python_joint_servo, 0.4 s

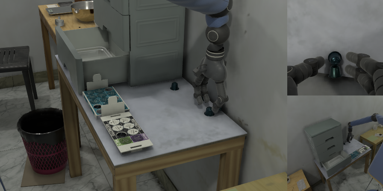R joints 83 32 -109 61 -64 8 26, 937 -339 35, 1 6 -100, -10 99 6, 43, tips 0 -33 176, 15 32 178, -15 32 178. Torso joints 789. Base. Camera 224 -1342 695, 37 81 -46, 91 -42 0
arm.servo_j([1.441, 0.559, -1.908, 1.064, -1.118, 0.135, 0.448])
arm.gripper.move(0.043)
arm.move_thumb(0.000, -0.033, 0.176)
arm.move_index(0.015, 0.032, 0.178)
arm.move_middle(-0.015, 0.032, 0.178)
torso.move(0.789)
base.move(0.000, 0.000, 0.000)

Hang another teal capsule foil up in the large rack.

arm.servo_j([1.411, 0.546, -1.908, 1.034, -1.095, 0.130, 0.436])
arm.gripper.move(0.024)
arm.move_thumb(0.000, -0.024, 0.176)
arm.move_index(0.015, 0.022, 0.178)
arm.move_middle(-0.015, 0.022, 0.178)
